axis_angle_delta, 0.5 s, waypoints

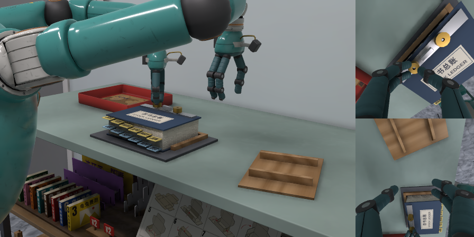R 509 -370 173, 0 0 -100, -100 0 0, 69, tips 0 -43 146, 12 43 146, -12 43 147. L 533 -99 103, 0 1 -100, -76 -65 -1, 11, tips 0 14 144, 12 -15 146, -12 -14 146. Base. Camera -376 -979 406, 72 63 -28, 66 -75 1

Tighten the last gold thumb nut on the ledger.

right position: 0.0 0.0 0.0; gripper: 7.0; thumb: 0.0 0.0 0.0; index: 0.0 0.0 0.0; middle: 0.0 0.0 0.0
left position: 0.0 0.2 -0.4; rotation: 0.01 0.01 -1.00 66.1; gripper: 0.0; thumb: 0.0 -0.2 0.0; index: 0.0 0.2 -0.1; middle: 0.0 0.2 0.0
base: 0.0 0.0 0.0
